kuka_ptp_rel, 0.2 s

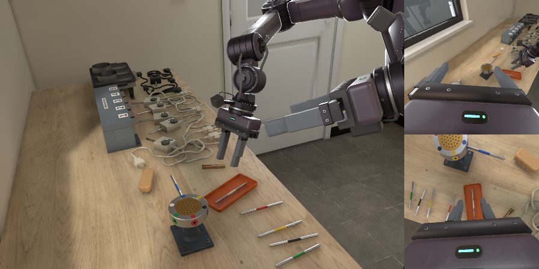R joints 60 64 -74 116 -61 -25 -75, 482 -207 125, 37 18 -91, 43 -90 0, 41. L joints 26 61 -8 137 -56 -17 -101, 499 121 394, 71 -58 -40, -69 -69 -22, 110. Torso joints 840. Camera 730 530 624, -21 -85 -48, -96 28 -7

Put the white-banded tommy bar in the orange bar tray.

END
